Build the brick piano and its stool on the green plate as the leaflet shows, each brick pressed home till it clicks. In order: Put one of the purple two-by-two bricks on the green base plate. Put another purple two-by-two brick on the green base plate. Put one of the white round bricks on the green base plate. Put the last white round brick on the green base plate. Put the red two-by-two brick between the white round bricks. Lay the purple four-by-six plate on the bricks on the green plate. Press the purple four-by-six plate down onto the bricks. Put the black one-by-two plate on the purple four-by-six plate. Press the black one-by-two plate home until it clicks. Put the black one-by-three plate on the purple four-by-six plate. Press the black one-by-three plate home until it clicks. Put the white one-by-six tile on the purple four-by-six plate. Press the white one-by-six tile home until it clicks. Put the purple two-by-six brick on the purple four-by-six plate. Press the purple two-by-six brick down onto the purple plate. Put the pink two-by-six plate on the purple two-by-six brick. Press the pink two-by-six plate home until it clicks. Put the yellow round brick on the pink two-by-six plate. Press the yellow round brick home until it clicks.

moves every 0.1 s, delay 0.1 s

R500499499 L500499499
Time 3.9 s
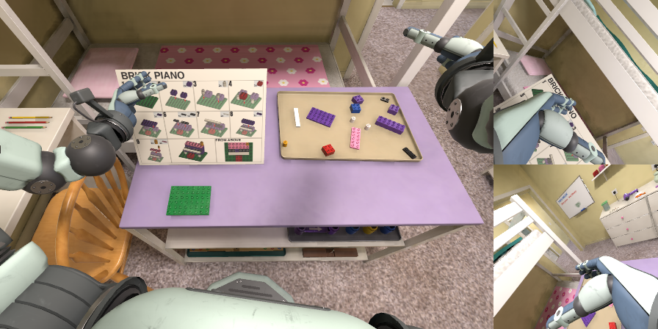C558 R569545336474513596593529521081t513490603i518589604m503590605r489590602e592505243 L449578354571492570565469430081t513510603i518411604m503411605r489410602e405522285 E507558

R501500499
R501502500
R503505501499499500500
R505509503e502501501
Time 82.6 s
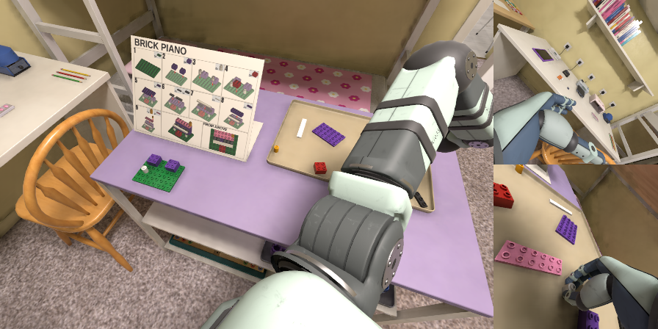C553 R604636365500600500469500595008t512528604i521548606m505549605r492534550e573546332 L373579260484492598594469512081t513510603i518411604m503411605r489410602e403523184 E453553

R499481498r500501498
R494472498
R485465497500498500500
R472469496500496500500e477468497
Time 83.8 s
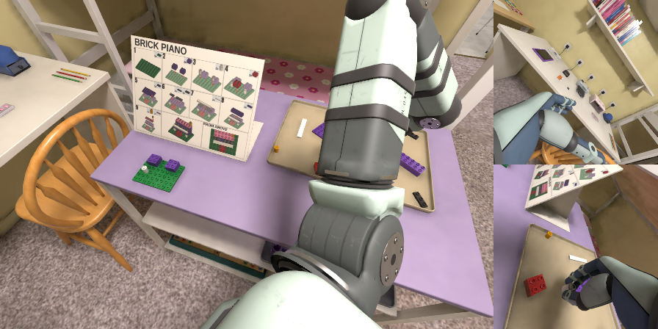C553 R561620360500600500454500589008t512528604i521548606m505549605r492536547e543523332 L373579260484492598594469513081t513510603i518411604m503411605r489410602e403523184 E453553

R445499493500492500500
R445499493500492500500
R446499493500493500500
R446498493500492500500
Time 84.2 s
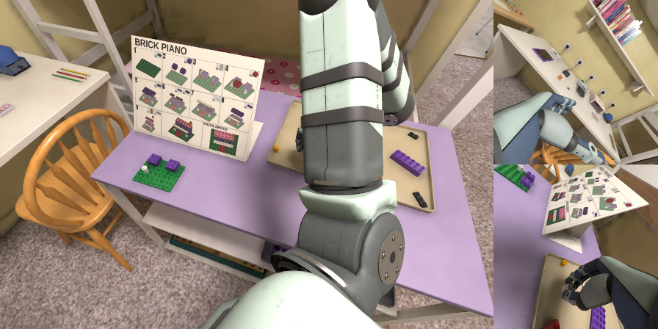C553 R535620357501600500444500583008t512528604i521548606m505549605r492536547e522519328 L373579260484492598594469513081t513510603i518411604m503411605r489410602e403523184 E453553

R447498493500492501500e453499486
R446498493500492501500
R445499493500493500500
R446499493500493500500
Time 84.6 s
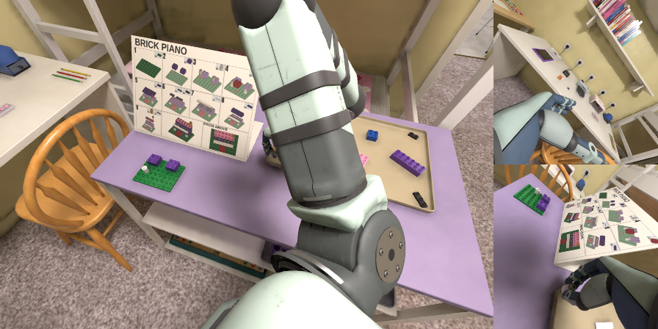C553 R512620354501600500435501576008t512528604i521548606m505549605r492536547e503519320 L373579260484492598594469513081t513510603i518411604m503411605r489410602e403523184 E453553

R446499493500492500500
R446498494500492501500
R446499493500493501500e466506465
R446499493500493500500e478499466
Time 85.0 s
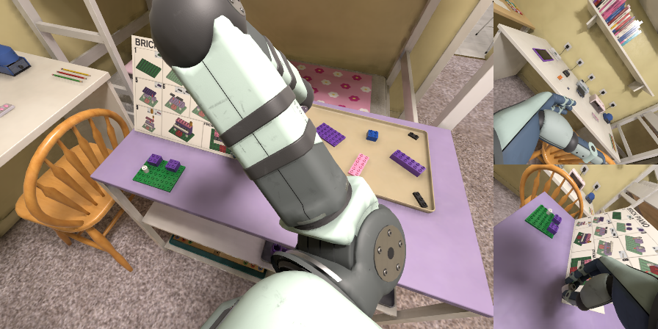C553 R489620351500600499427501568008t512528604i521548606m505549605r492536547e486521307 L373579260484492598594469512081t513510603i518411604m503411605r489410602e404523184 E453553

R446498494500493500500e490492471
R446498494500494501500e498490477
R447499494500495501500e501492484
R446499494501495500500e502493490
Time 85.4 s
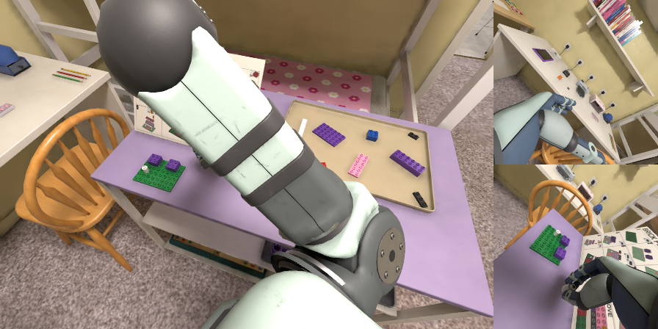C553 R469620349500600499422501562008t512528604i521548606m505549605r492536547e484519298 L373579260484492598594469512081t513510603i518411604m503411605r489410602e404523184 E453553

R446499494501495500500e503495497
R451504494500495501500e502501506
R461512495500496501500e500507515
R474518497e499510520
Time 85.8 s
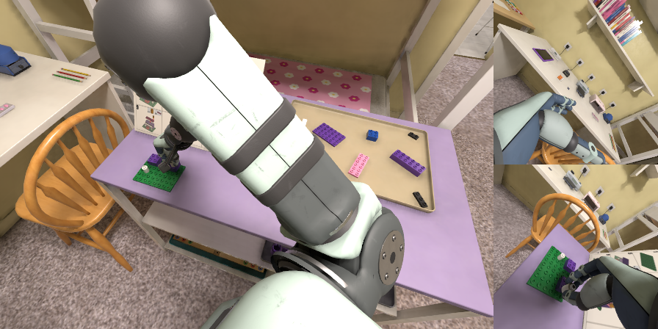C553 R445623346501600499417501556008t512528604i521548606m505549605r492536547e485518298 L373579260484492598594469512081t513510603i518411604m503411605r489410602e404523184 E453553

R488519499e498511518
R497516500
R500510500
R501505500
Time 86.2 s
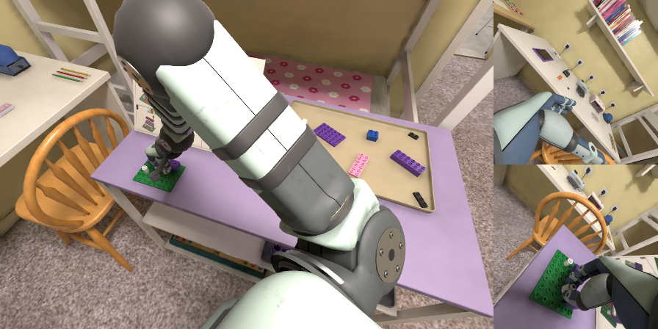C553 R442629345500600499417501555008t512528604i521548606m505549605r492536547e484521303 L373580260484492598594469512081t513510603i518411604m503411605r489410602e404523184 E453553

hold
hold
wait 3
R502500500i498492497m500496499r500501500
hold
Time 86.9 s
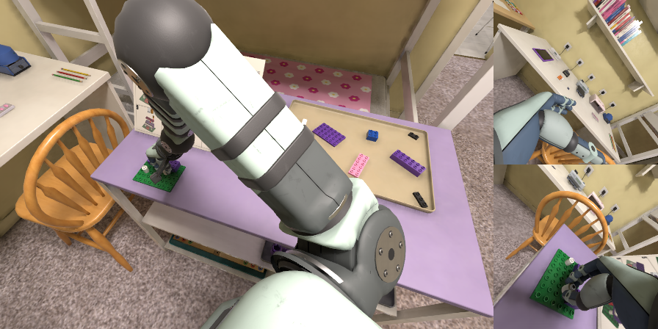C553 R442630346500600499417501555008t512528604i521548606m505549605r492536547e483522303 L373579260484492598594469512081t513510603i518411604m503411605r489410602e404523184 E453553

hold
hold
R503502500497500502500
R504506500495500504500
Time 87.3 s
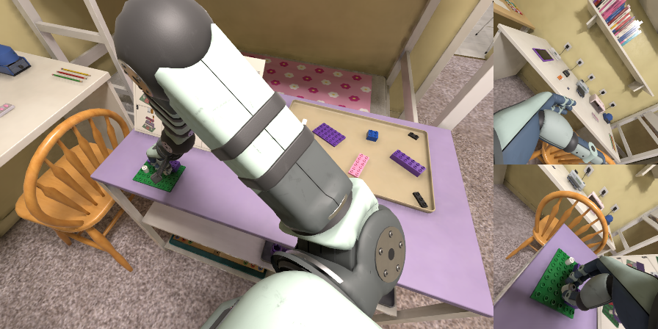C553 R442630346500600499417501555008t512528604i520547606m505549605r492537547e484522305 L373580260484492598594469512081t513510603i518411604m503411605r489410602e404523184 E453553

R504510501
R502512501
R501509500
hold
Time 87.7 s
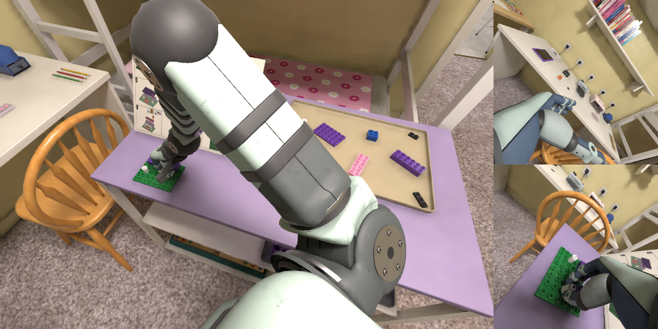C553 R442635346497600495417500555008t512527604i520547606m505549605r492537547e484525309 L373579260484492598594469512081t513510603i518411604m503411605r489410602e404523183 E453553

hold
hold
hold
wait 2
R500501499501500499500
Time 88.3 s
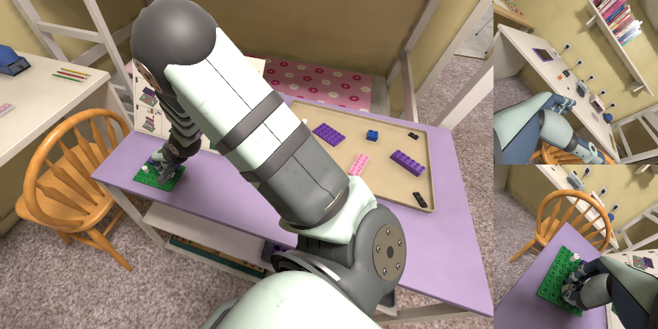C553 R443635346497600495417500555008t512527604i520547606m505549605r492537547e484525309 L373579260484492598594469512081t513510603i518411604m503411605r489410602e404523184 E453553

R499502499502500499500
R499502499
R500502499501500500500
R501501500
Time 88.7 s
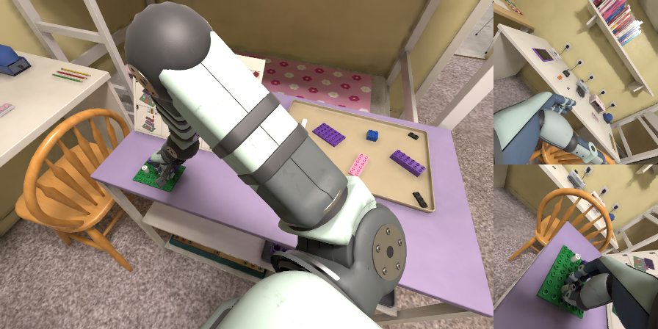C553 R442636345498600497417500555008t512527604i520547606m505549605r492537547e482526308 L373580260484492598594469512081t513510603i518411604m503411605r489410602e404523184 E453553

R502501500
hold
hold
hold
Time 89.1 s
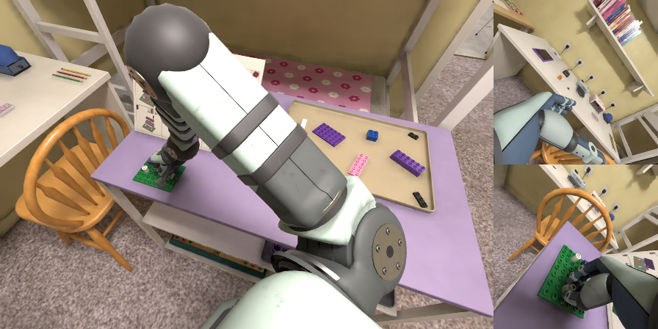C553 R442636345498600497417500555008t512527604i520547606m505549605r492537547e482526308 L373580260484492598594469512081t513510603i518411604m503411605r489410602e404523184 E453553

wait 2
R501502500
R501503500
R501504501
R501505501
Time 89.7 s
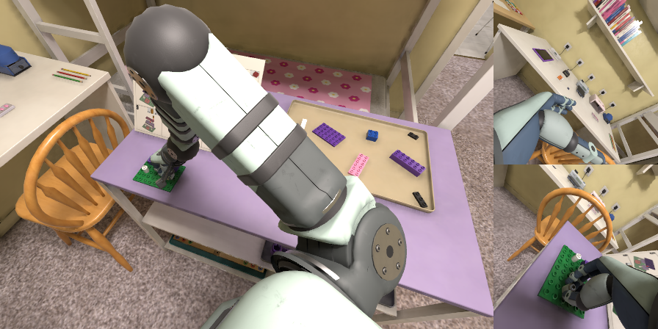C553 R442637346498600497417500555008t512527604i520547606m505549605r492537547e482527308 L373579260484492598594469512081t513510603i518411604m503411605r489410602e403523184 E453553

R502506501
R502507501
hold
hold
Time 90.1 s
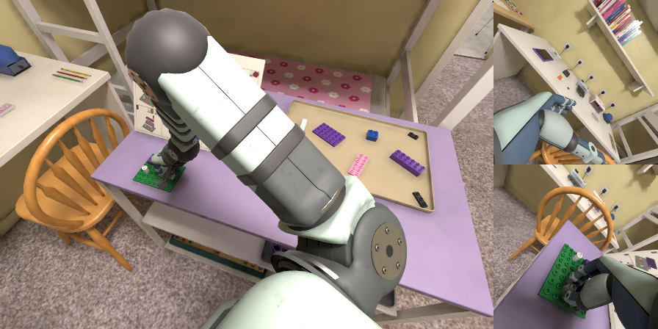C553 R442638346498600497417500555008t512527604i520547606m505548605r492537547e482527309 L373580260484492598594469512081t513510603i518411604m503411605r489410602e403523184 E453553

R501501500
R502499500
hold
hold
hold
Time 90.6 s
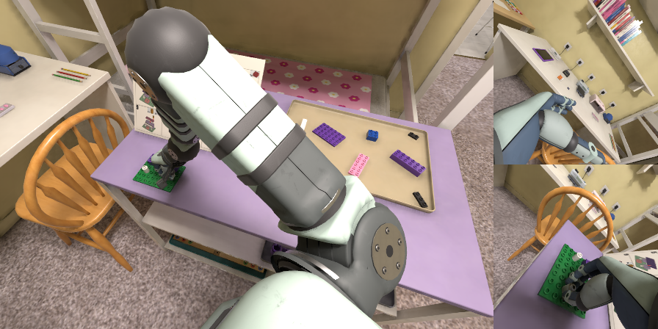C553 R442638346498600497417500555008t512527604i520547606m505549605r492537547e482527308 L373579260484492598594469512081t513510603i518411604m503411605r489410602e404523184 E453553

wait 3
Rt501506499i499497499m500498499
R501499500t501500500i500499500m500499500
Rt500499500i500501500m500501500
hold
Rt500499500i500501500m500501500
Ri500501500m500502500
Rt500495500i500506500m500506500
Rt500493500i499512499m500509500r500499504
Ri499510500
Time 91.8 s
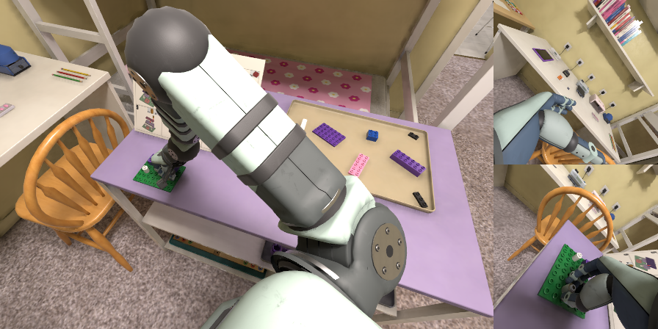C553 R442637345498600497417500555018t512523605i521551606m505553606r492537547e482527308 L373579260484492598594469512081t513510603i518411604m503411605r489410602e404523184 E453553

Rt501497500i500506500r500499504
Rt501500500i500501500r500499504
Rr500499504
Rt500501500
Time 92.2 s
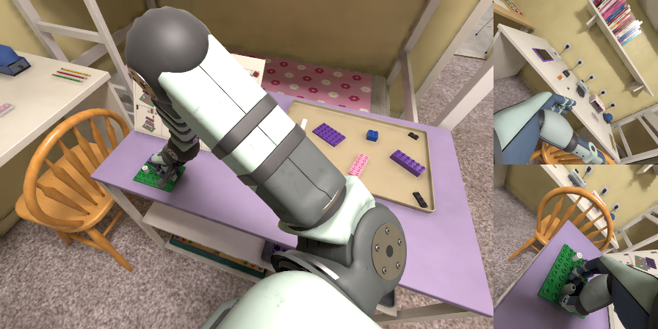C553 R442637345498600497417500555029t513518605i520559606m505559606r492535552e482527308 L373579260484492598594469512081t513510603i518411604m503411605r489410602e404523184 E453553

Rr500499502
R501498500
R501494500
R501488499501500500500
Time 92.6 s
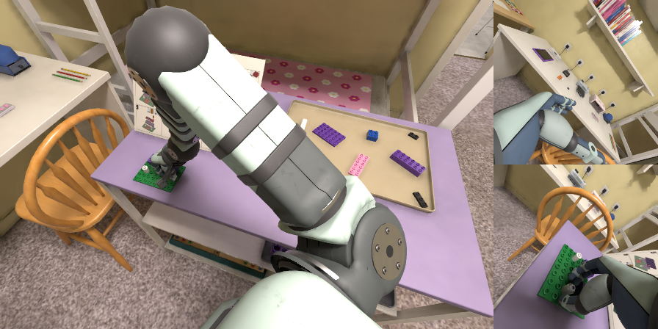C553 R442637346498600497417500555028t513519605i520559605m505559606r492534555e482527308 L373579260484492598594469512081t513510603i518411604m503411605r489410602e404523184 E453553

R501481499503500499500
R501483499503500498500
R501490500
hold
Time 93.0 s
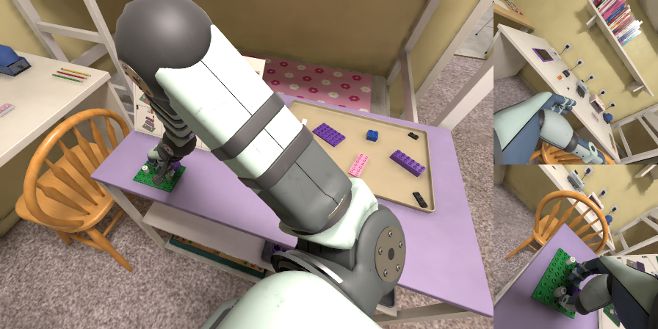C553 R442631346500600500417500555028t513519605i520559605m505559606r492534555e483522304 L373579260484492598594469512081t513510603i518411604m503411605r489410602e404523184 E453553

R501500501
hold
hold
R501489499501500502500t500499500i500501500m500501500
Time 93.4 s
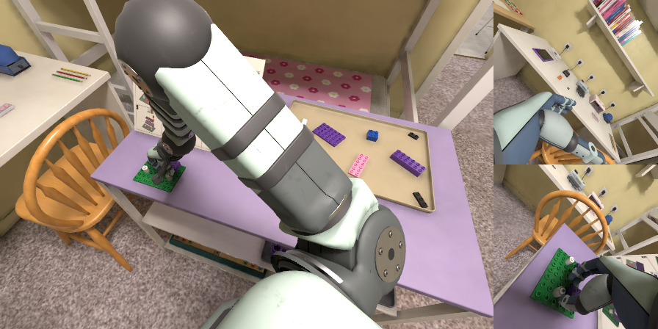C553 R442631346500600500417500555028t513519605i520559605m505559606r492534555e483522304 L373580260484492598594469512081t513510603i518411604m503411605r489410602e404523184 E453553

R502478499503499503500t500496500i500505500m500504500
R504464499506498507500t500493500i500508500m500507500
R508455500508497510500i500506500
R516451503509496511500
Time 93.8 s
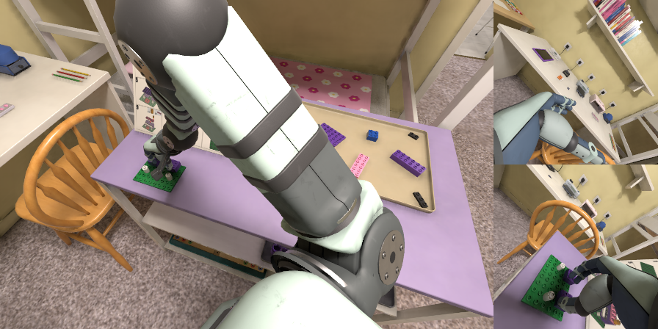C553 R443617346491599508416488553039t513514605i520566605m505565606r492534555e490514299 L373580260484492598594469512081t513510603i518411604m503411605r489410602e404523184 E453553

R525456506510495510500
R537472512511494507500
R548489516511494505500
R553499518511494503500
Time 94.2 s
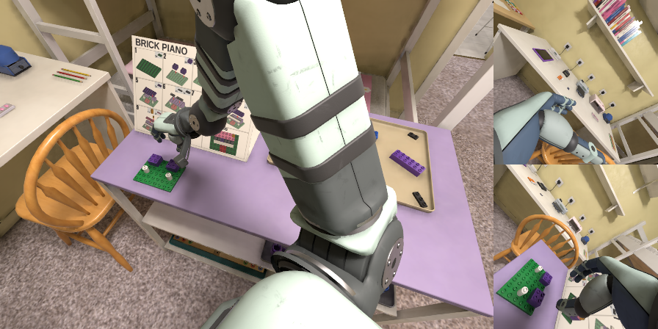C553 R454605350480596520415473544042t513512605i520566605m505567606r492534555e502506300 L373579260485492598594469512081t513510603i518411604m503411605r489410602e404523184 E453553

R555501518511494500500
R555501515510494498500
R554501513509494496500e544505519
R555501511508494494500e525504510
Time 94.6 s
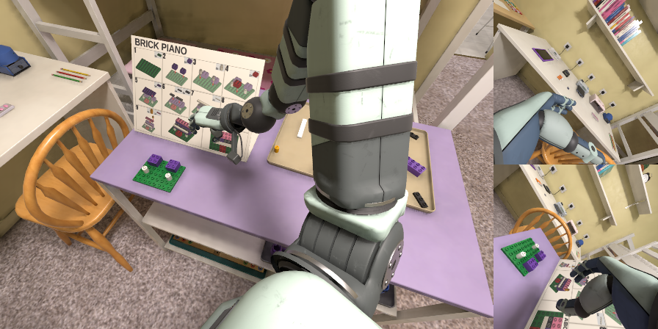C553 R479605358478592534411467532042t513512605i520566605m505567606r492534555e528507315 L373579260485492598594469512081t513510603i518411604m503411605r489410602e403523184 E453553

R554501510507494492500e506503505
R555501508505494491500e496503504
R555500505503494490500e492504505
R556500502501494489500e501502503
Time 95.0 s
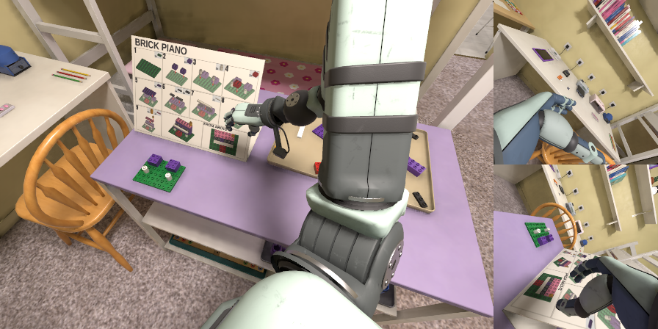C553 R499605362485591539406475522042t513512605i520566605m505567606r492534555e529508317 L373579260485492598594469512081t513510603i518411604m503411605r489410602e403523184 E453553

R556500499499494489500e511500500
R556500496496495490500
R556500494495495490500
R555500493493495491500
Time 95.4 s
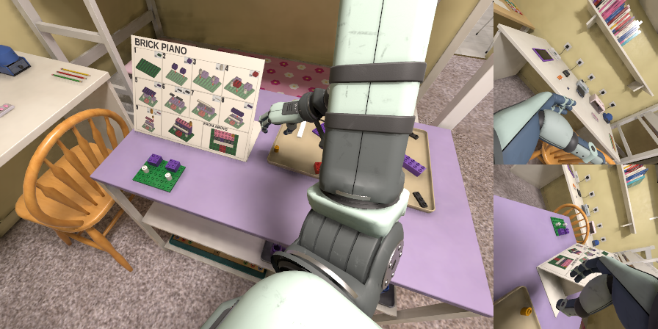C553 R525604361497594535401491513042t513512605i520566605m505567606r492534555e535508317 L373579260485492598594469512081t513510603i518411604m503411605r489410602e403523184 E453553

R555500492491494492500
R554502492490494494500
R552507492489495495500
R541522493487495498500
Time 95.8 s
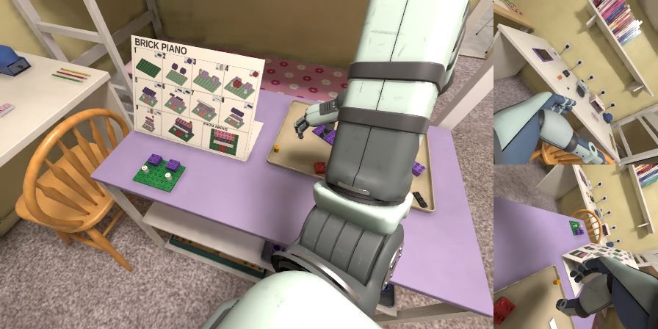C553 R548606357503598521400502506042t513512605i520566605m505567606r492534555e545511320 L373579260485492598594469512081t513510603i518411604m503411605r489410602e403523184 E453553

R528537496487495500500
R515545499487496502500
R507542500489497502500
R503533499493499502500
